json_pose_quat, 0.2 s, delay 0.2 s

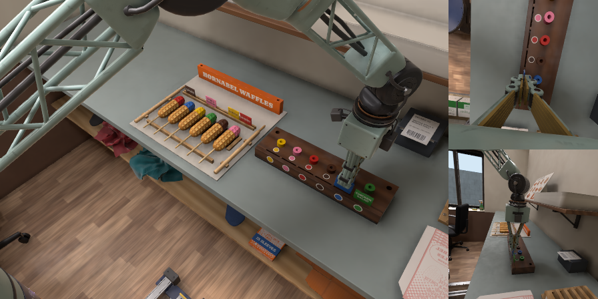R 856 -426 876, 0 5 -100, 100 1 0, 1. Camera 252 -576 1622, 48 47 -74, 65 -76 -7
{"arm": {"position": [0.856, -0.426, 0.876], "rotation": [0.018, -0.705, -0.709, -0.015], "gripper": 0.001}}

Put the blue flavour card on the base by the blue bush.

{"arm": {"position": [0.857, -0.427, 0.871], "rotation": [0.026, -0.704, -0.709, -0.025], "gripper": 0.000}}
